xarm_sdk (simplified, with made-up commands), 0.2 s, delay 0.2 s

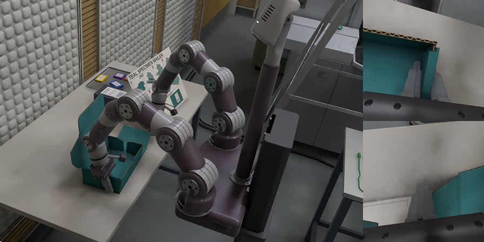R 408 -288 30, -1 23 -97, -7 97 23, 0. L 411 113 20, -31 -3 -95, -8 100 0, 14. Base. Camera -133 1134 1125, 23 -80 -55, -93 -35 11
right.set_servo_cartesian([408.0, -287.6, 29.9, 166.8, 0.4, -176.1])
right.set_gripper_position(0)
left.set_servo_cartesian([411.0, 113.1, 19.5, -179.8, -18.3, -175.6])
left.set_gripper_position(127)
base.move(0.0, 0.0, 0.0)

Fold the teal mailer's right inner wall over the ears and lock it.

right.set_servo_cartesian([406.0, -253.2, 58.0, 165.1, 0.3, -176.1])
left.set_servo_cartesian([407.3, 112.6, 12.6, -179.7, -21.1, -175.8])
left.set_gripper_position(116)
